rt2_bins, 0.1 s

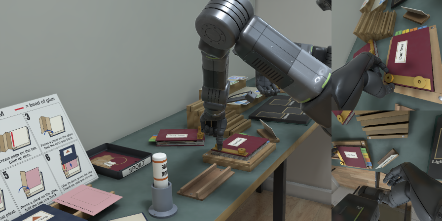R 417 -280 181, -69 71 -12, 17 0 -99, 26, tips 16 26 125, 21 67 126, 4 67 125, -12 68 121, -27 69 110. L 458 51 59, 0 1 -100, -55 84 0, 19, tips 15 -23 124, 15 -71 125, 6 -43 74, -10 -40 66, -22 -40 59. Base. Camera -93 1082 495, 57 -78 -26, -82 -57 -6

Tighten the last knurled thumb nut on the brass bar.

0 128 128 128 128 128 128 186 128 128 128 128 128 128 128 128 128 128 128 128 128 128 128 129 128 128 128 128 138 204 128 128 128 128 128 128 128 128 128 128 128 128 128 128 128 128 128 128
